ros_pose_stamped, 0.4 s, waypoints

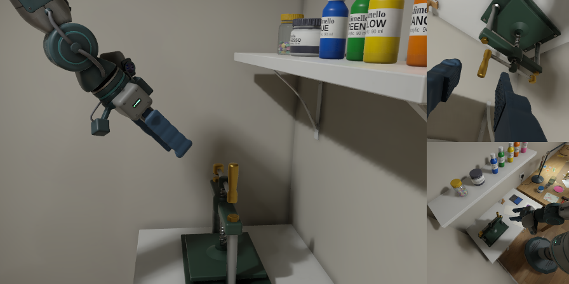R 522 217 1145, 65 28 -71, -40 92 0, 49. Camera 506 -538 1328, 13 96 -23, 99 -13 2
pose: {position: {x: 0.5223, y: 0.2174, z: 1.1445}, orientation: {x: -0.191, y: 0.904, z: 0.077, w: 0.375}}
gripper: {position: 0.0494}

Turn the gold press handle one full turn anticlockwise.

finished: true
